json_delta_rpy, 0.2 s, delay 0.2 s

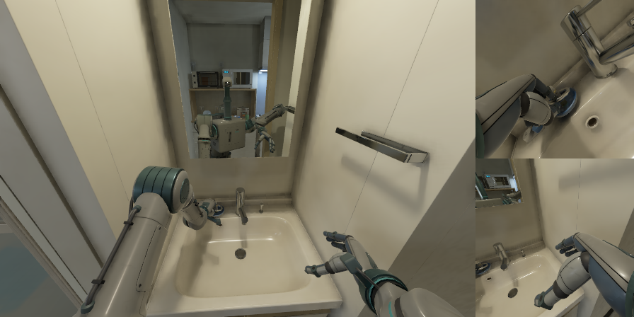R 461 -22 272, 29 64 -72, 95 -30 12, 93, tips 15 -10 122, 21 103 119, 4 105 123, -13 105 119, -28 101 98. L 639 451 39, 37 14 -92, -86 -32 -39, 0, tips 18 -52 117, 22 -67 123, 5 -29 83, -8 -26 81, -16 -28 72. Camera 132 42 651, 81 42 -42, 46 -89 0

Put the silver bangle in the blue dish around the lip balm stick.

{}
